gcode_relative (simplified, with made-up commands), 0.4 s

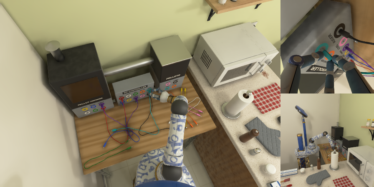R 638 -117 124, 74 60 -29, -67 70 -26, 21, tips 0 -18 146, 6 18 152, -11 15 151. Base. Camera 9 180 1335, 47 -15 -87, -32 -95 -1

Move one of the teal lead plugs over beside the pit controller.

G91 G1 X-11.5 Y-0.3 Z-1.7 A0.0 B0.0 C0.0 S0.0
